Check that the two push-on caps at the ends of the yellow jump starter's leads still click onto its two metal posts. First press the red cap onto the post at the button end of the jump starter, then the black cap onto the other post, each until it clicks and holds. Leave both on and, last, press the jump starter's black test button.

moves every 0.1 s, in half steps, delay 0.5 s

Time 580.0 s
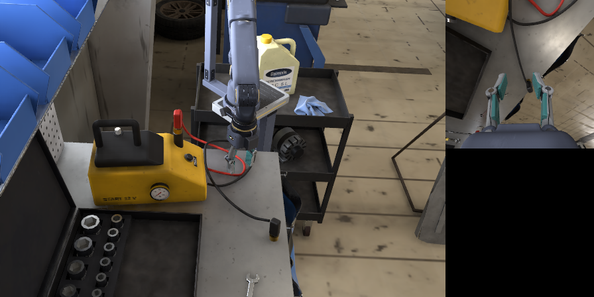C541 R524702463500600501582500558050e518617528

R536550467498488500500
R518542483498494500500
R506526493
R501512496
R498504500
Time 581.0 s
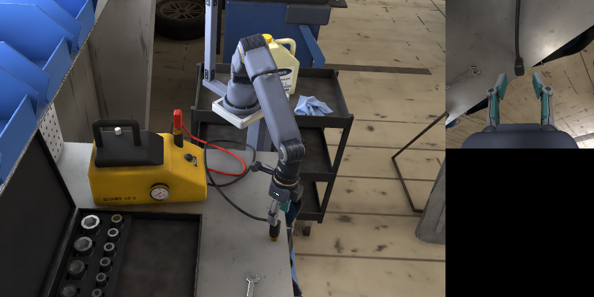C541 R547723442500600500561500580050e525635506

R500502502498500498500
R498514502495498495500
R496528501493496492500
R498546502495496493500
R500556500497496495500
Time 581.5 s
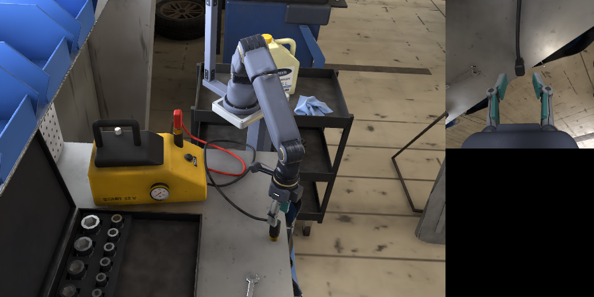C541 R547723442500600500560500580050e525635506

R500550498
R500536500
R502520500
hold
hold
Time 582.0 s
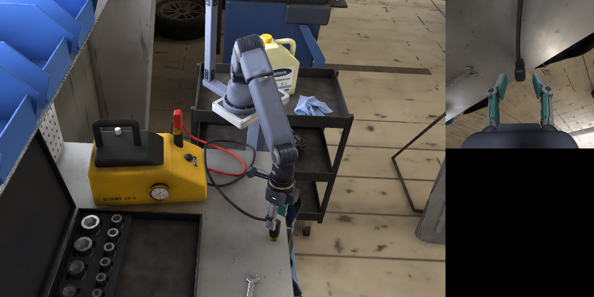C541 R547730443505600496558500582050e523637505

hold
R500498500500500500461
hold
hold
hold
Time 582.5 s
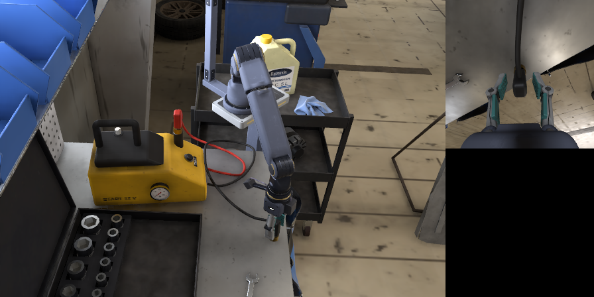C541 R547737443505600496557500582050e523639503

hold
hold
hold
hold
hold
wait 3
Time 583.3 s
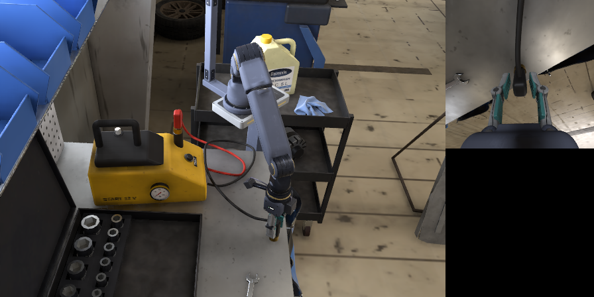C541 R547737443505600496557500582029e523639503

R500492500500502500500
R500478500500504500500
R493458503500506500500
R484440507502508500500
R470430518502512500500
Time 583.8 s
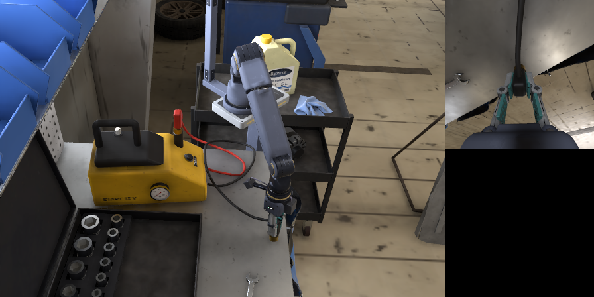C541 R547737443505600496557500582021e523639503

R451432528502514500500
R437438538502516500500
R427446544504518501500
R423454547504516501500
R418462548503516503500
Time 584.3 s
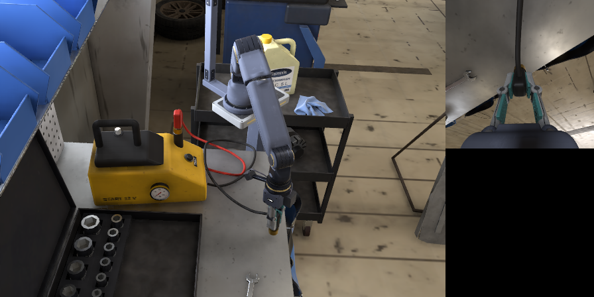C541 R545726444505600496562500579021e521631509

R416464548502516502500
R416466550502514500500
R416466550504514501500
R416466548504514501500
R418466550502514500500
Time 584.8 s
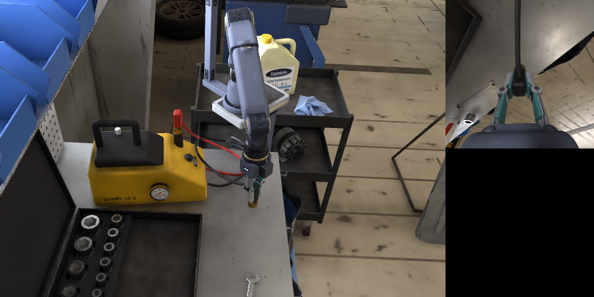C541 R526711455504600496573499568021e514619525

R418466550502514502500
R416466550503514503500
R416468550504516501500
R417468552502516500500
R419470554502516502500
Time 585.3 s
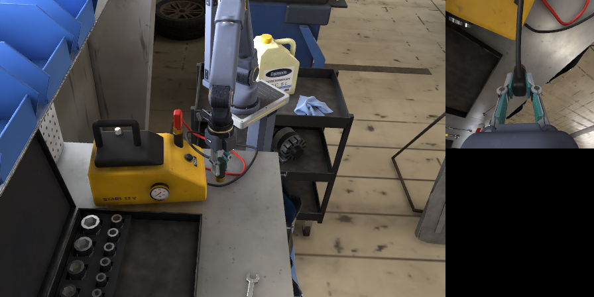C541 R502701469503600497582499557021e511613539

R418472558503516503500
R420474561503512503500
R421478565503510503500
R420484567503512503500
R420488561503512503500
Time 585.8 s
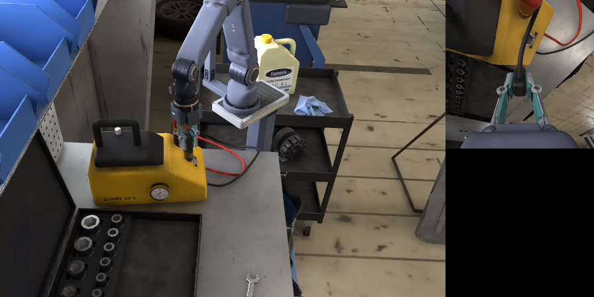C541 R479692483503600498590499544021e510610548

R419494544503512503500
R418498521503512503500
R414502500503512503500
R416504490503510503500
R427504489502506502500
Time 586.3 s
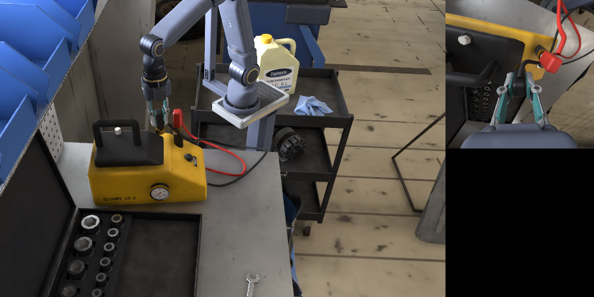C541 R458686501502600498595499531021e506610553

R448502493500504502500
R474500497
R490500498
hold
hold
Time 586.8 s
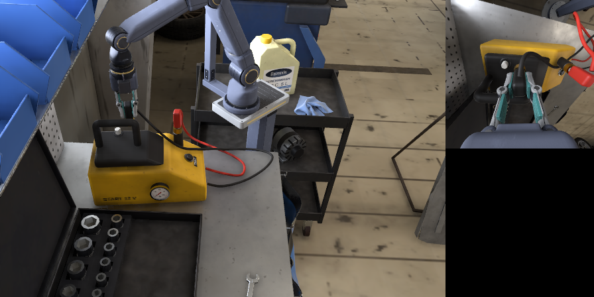C541 R435686503501600500598499520021e492617546

hold
hold
hold
R500502500
R498506500
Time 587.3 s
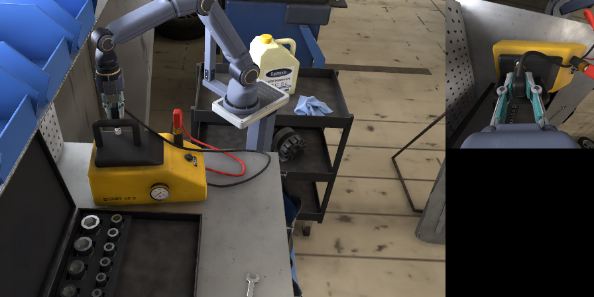C541 R430687503501600499598500519021e490618545

R498510500
R500510500
R500510500
R500512500
R500512502
R500510502
R500510500
R500512500
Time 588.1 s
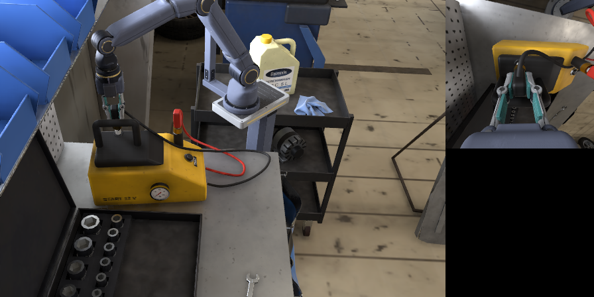C541 R430689502501600499598499519021e489619545

R500514500
R500516500
R500516500
R502518500
R502520500
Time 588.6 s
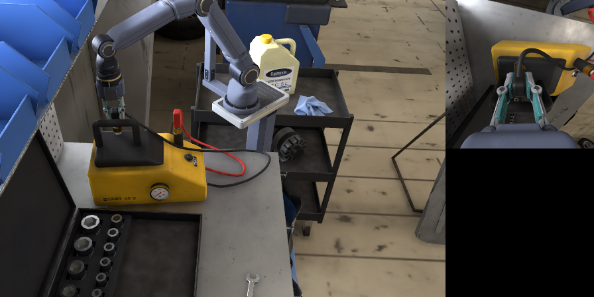C541 R429691502500600499598500519021e489619545

R502522500
hold
hold
hold
R502504500
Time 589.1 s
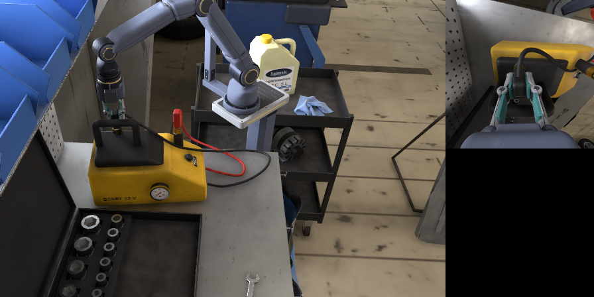C541 R429693502500600499598500519021e489619545

R502498500
R502496500
hold
hold
R500500500500500500500
hold
hold
hold
R500500500500500500517
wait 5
R500496498
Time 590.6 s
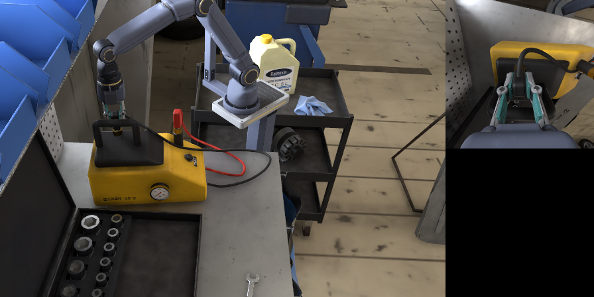C541 R429694502500600499598500519021e488619544

R501484494
R504468491
R505454485
R504450480
R503462484
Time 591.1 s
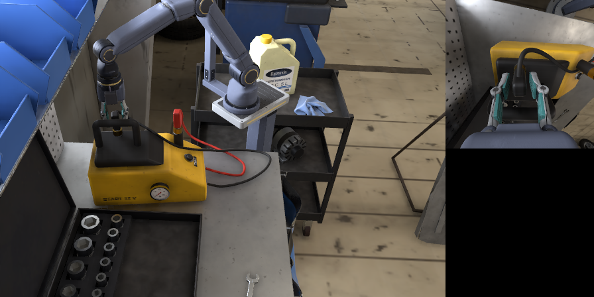C541 R429694502500600499598500519038e488619544

R502476492
hold
hold
hold
hold
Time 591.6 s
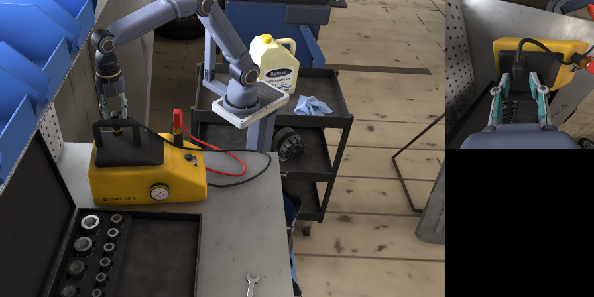C541 R430684499500600499598500519038e490619544

R516496501500500502462
R536488504501500506500
R564482505500500510500
R589482505499500514500
R602492499499500516500
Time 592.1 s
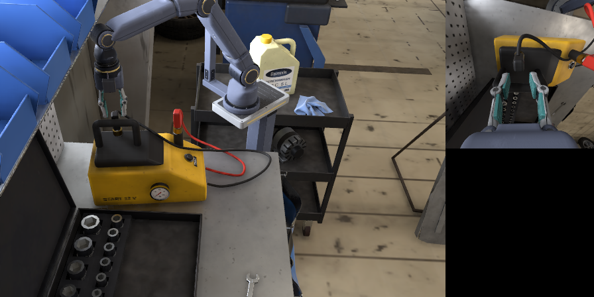C541 R430682498500600499598500519038e490619543

R604508491499500514500
R598528482499500514500
R592544479499500514500
R587556484499500514500
R586564492499500514500
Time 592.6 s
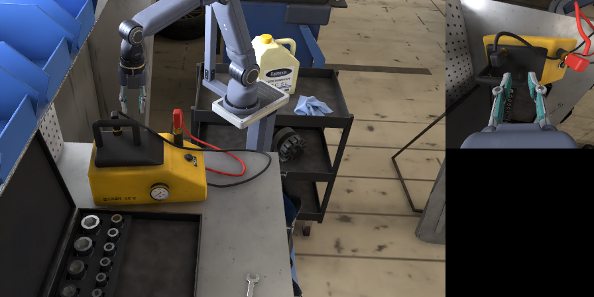C541 R450679499489599498598511519025e508610552

R580570501499500514500
R572574507497500514500
R560578509497500514500
R543576507498500512500
R522560505499500506500
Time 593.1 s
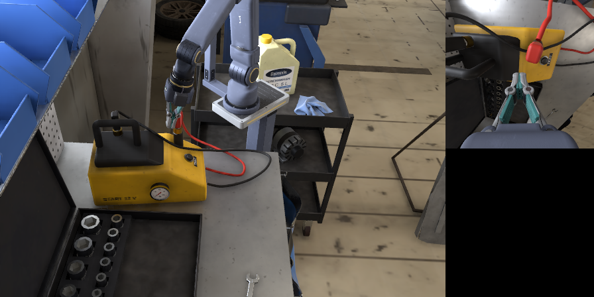C541 R475692495474597498595526519000e520607558

R503540503
R498520502
R498506500500500500500
hold
hold
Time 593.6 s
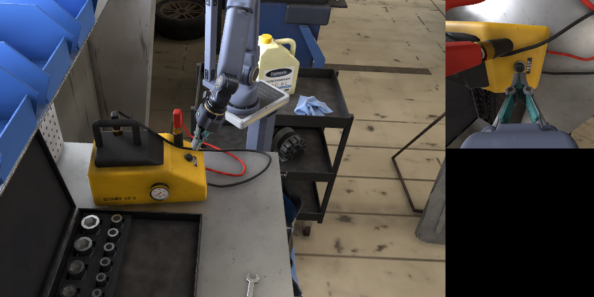C541 R489712496463593496591537519000e519608552

R494506499
R490514500
R488518499
R490516500
R492514498
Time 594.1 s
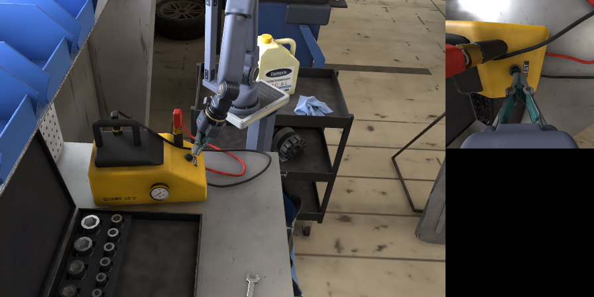C541 R489714496463593496591537519000e518608550

R492512498
R494508499
R496506499
R496506499
hold
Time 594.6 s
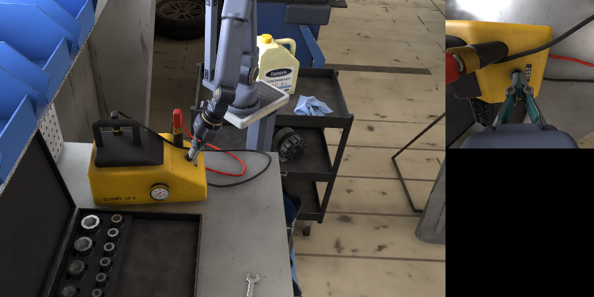C541 R486719496463593496591537519000e516610547

R502496500
R508486502
R516474501
R522466503
R520456502
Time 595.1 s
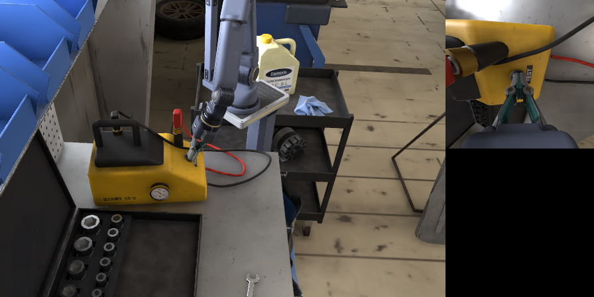C541 R486719496463593496591537519000e516610546

R516452501
R510470500
hold
hold
hold
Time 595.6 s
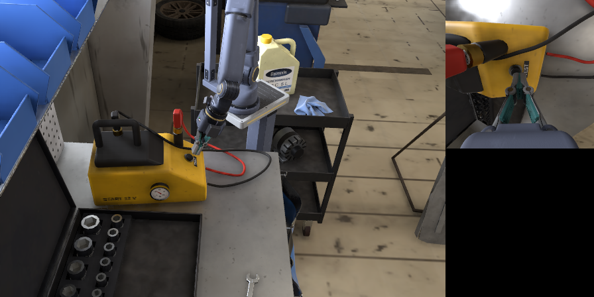C541 R490711497463593496591537519000e520608553

hold
R500486498500500500540
R503468495500500500540
R506448493500500500540
R506432491500500500540
R506424489500500500540
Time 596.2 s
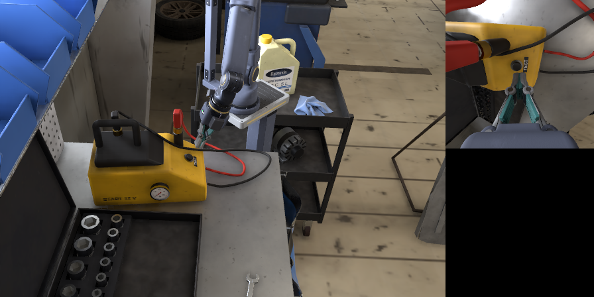C541 R491707497463593496591537519000e521607556

R506426489500500500540
R506444491502500500540
R503462495502500500540
R501482496500500500540
R500496498500500500540
